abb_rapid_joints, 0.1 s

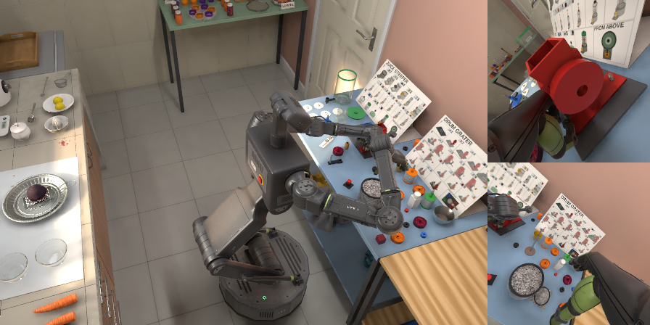R joints 97 53 -66 120 -106 98 -118, 450 -199 301, 0 0 -100, 100 0 0, 96, tips 15 -12 123, 21 106 124, 4 106 125, -13 107 122, -28 104 102. L joints 67 3 -59 43 16 -100 100, 643 168 30, 0 1 -100, -34 -94 -1, 3, tips 18 -33 106, 18 -57 108, 6 -44 68, -10 -41 61, -22 -40 56. Torso joints 345. Base. Camera -559 -1071 1569, 26 64 -72, 93 -37 0
T_ROB_R: MoveAbsJ [97.0,52.8,-65.7,120.0,-105.6,98.3,-117.8], vmax, fine, tool0;
T_ROB_R: g_MoveTo 96.0;
T_ROB_R: Set_thumb [14.9,-12.0,123.1];
T_ROB_R: Set_index [21.1,105.6,124.2];
T_ROB_R: Set_middle [3.9,106.3,125.3];
T_ROB_R: Set_ring [-12.6,106.7,121.6];
T_ROB_R: Set_little [-28.2,104.3,102.2];
T_ROB_L: MoveAbsJ [67.0,3.2,-58.6,43.3,16.0,-99.6,99.5], vmax, fine, tool0;
T_ROB_L: g_MoveTo 2.6;
T_ROB_L: Set_thumb [17.7,-32.6,106.5];
T_ROB_L: Set_index [18.4,-56.8,108.1];
T_ROB_L: Set_middle [6.3,-43.5,68.3];
T_ROB_L: Set_ring [-9.6,-40.8,61.1];
T_ROB_L: Set_little [-21.6,-40.2,55.5];
Set_torso [345.4];
Set_base [0.0,0.0,0.0];

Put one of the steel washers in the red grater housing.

T_ROB_L: MoveAbsJ [66.2,2.8,-58.7,42.2,15.6,-98.3,99.9], vmax, fine, tool0;
T_ROB_L: g_MoveTo 0.6;
T_ROB_L: Set_thumb [17.4,-33.7,105.4];
T_ROB_L: Set_index [18.4,-54.0,106.8];
T_ROB_L: Set_middle [6.2,-43.5,68.5];
T_ROB_L: Set_ring [-9.7,-41.2,61.2];
T_ROB_L: Set_little [-21.4,-40.2,55.5];
